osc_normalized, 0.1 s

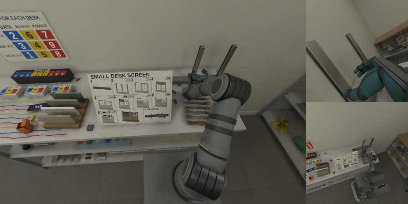R 641 -177 143, 99 -1 -14, 0 -100 4, 42, tips 12 12 104, 18 67 105, 3 66 105. Base. Camera 13 154 694, 59 -4 -81, -6 -100 0

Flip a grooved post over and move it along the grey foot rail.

[-0.002, 0.001, 0.002, 0.014, -0.030, -0.002, -0.04, 0.000, 0.000, 0.000, 0.000, 0.000, 0.000, 0.000, 0.000, 0.000, 0.000, 0.000, 0.000]
